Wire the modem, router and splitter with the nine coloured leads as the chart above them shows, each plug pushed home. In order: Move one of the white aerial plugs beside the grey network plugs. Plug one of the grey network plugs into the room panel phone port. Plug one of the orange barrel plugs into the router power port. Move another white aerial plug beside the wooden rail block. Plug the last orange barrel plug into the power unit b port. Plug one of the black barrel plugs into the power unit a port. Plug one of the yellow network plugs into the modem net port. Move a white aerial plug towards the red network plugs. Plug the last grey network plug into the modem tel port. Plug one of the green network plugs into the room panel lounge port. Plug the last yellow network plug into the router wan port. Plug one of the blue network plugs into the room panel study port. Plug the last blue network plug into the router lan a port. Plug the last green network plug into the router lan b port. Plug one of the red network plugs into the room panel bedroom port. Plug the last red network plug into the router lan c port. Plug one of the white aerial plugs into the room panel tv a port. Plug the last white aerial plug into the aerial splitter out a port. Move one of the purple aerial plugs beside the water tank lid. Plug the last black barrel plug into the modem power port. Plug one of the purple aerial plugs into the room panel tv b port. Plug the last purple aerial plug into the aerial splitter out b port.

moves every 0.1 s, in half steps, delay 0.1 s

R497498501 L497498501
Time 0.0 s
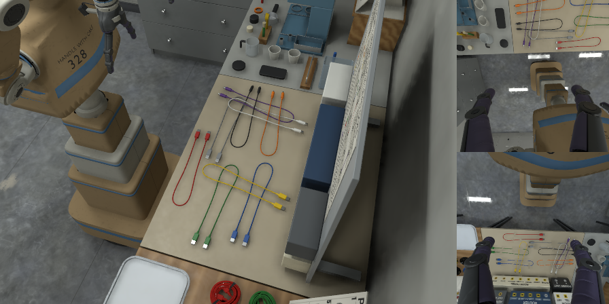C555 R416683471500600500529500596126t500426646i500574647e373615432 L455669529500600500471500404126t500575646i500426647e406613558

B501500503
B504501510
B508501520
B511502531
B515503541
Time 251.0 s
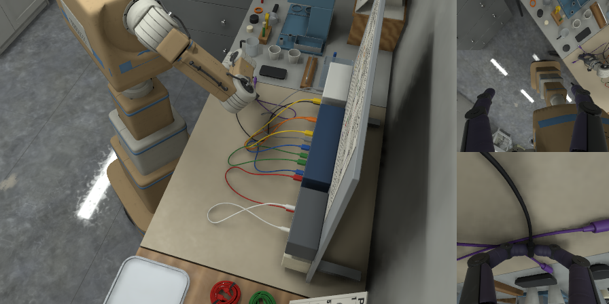C555 R510793530529592525434500575007t500485626i500509626e496714456 L445653613500600500557500418126t500575646i500426647e393597592

hold
Rt500516493i500479487
Ri500478486
hold
hold
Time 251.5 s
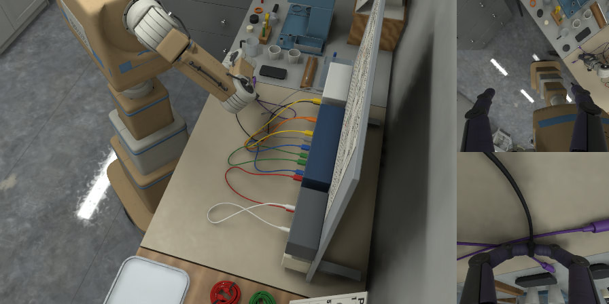C555 R510792530529592525434500575006t500486627i500509627e496714456 L445652613500600500557500418126t500575646i500426647e393597592

hold
hold
hold
hold
hold
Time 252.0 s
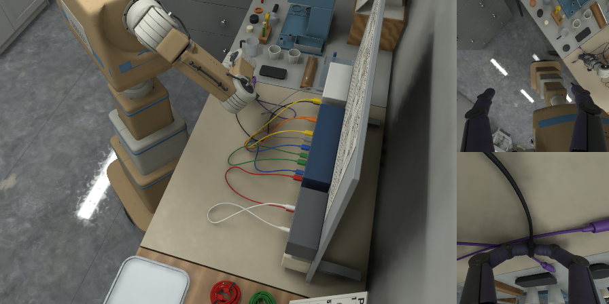C555 R510792530529592525434500575006t500486627i500509627e496714456 L445653613500600500557500418126t500575646i500426647e393597592

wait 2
R493508500
R493494500
R495480501
R496470502t500517491i500476483
R497466501t500513492i500479486
R496468500t500510495i500484490
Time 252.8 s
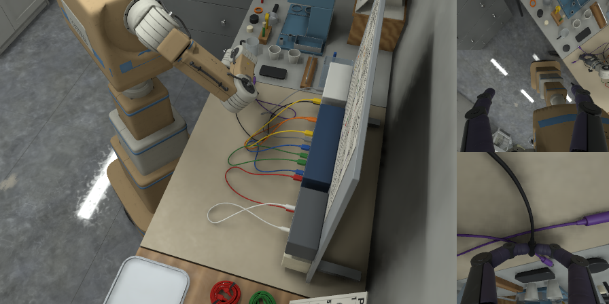C555 R509788530528592526433500575005t500488629i500510630e496713456 L445653613500600500557500418126t500575646i500426647e393597592

R498470499t500507496i500488493
R498482499
hold
hold
hold
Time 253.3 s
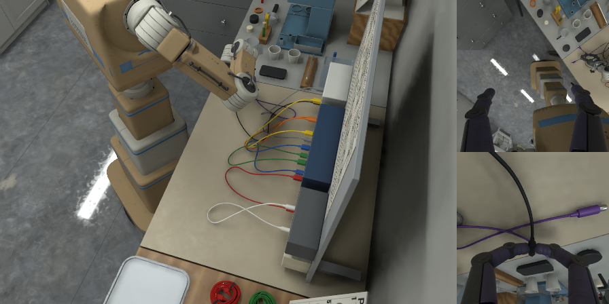C555 R509784530528592526433500575006t500487629i500510630e497712456 L445652613500600500557500418126t500575646i500426647e393597592

R499474502497510501500e511494528
R501450503497522505500e527478552
R514436504494526510500i500487492e559430569
R526430499488528516500t500510494i500484489e578382576
R539426493486534515500t500512493i500481487e570366566
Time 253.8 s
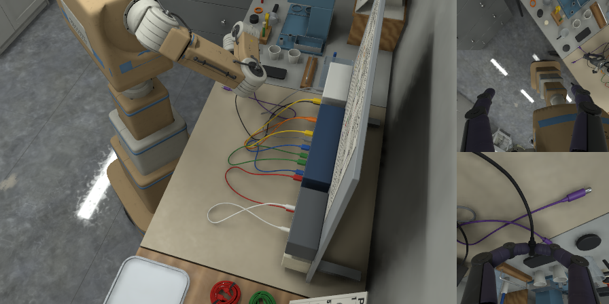C555 R511774530527594519445499583005t500487629i500510630e504706465 L445652613500600500557500418126t500575646i500426647e393597592

R555420491491544511500t500513491i500479484e548376548
R568416492495552504500t500515490i500476482e532392531
R571418492499554497500t500516489i500475480e519402530
R576422490500556493500e511408528 Le499500502
R578428487499554490500i500475481e504418528
